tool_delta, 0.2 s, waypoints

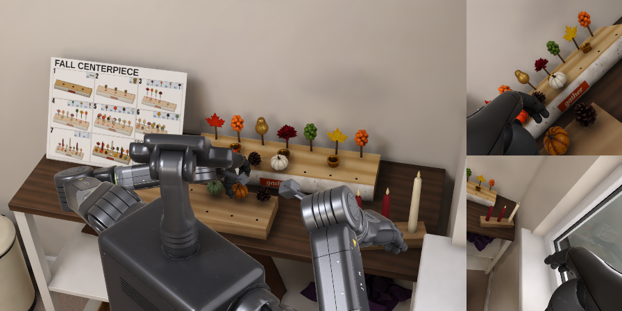R 161 987 907, 0 100 0, 72 0 69, 96, tips 15 -12 123, 21 106 124, 4 106 125, -13 107 122, -28 104 102. L -66 1351 1531, 11 97 21, -44 24 -87, 57, tips 15 -11 124, 24 -83 126, 7 -83 125, -10 -40 66, -22 -39 59. Base. Camera 1446, -4 63 77, 100 6 0

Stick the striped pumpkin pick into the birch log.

R500500500t500500500i500500500r500500500 L499502517500500501491t500496500i500504500m500504500r500500500l500500500 B500500500
